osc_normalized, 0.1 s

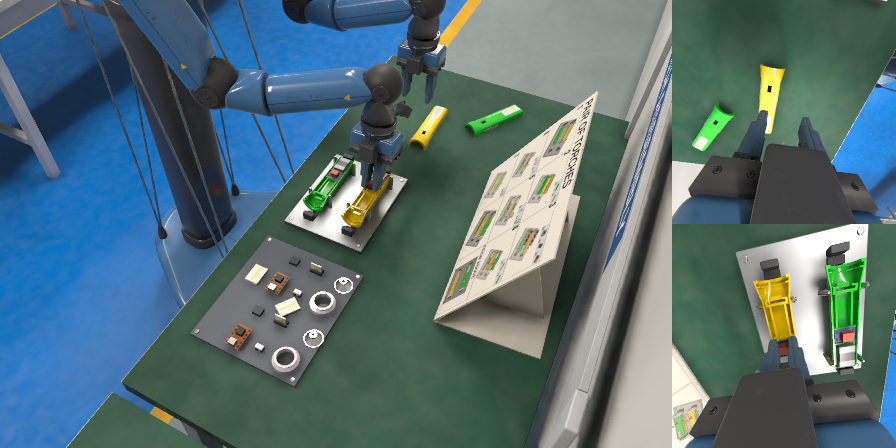R 498 -41 60, 1 -14 -99, -100 -9 0, 15. L 456 224 101, 0 0 -100, -100 -9 0, 46. Base. Camera 943 -802 940, -38 54 -75, 83 56 -2

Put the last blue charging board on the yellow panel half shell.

[-0.001, 0.002, -0.018, 0.000, 0.000, 0.000, 0.79, 0.000, 0.000, 0.000, 0.000, 0.000, 0.000, 0.03, 0.000, 0.000, 0.000]
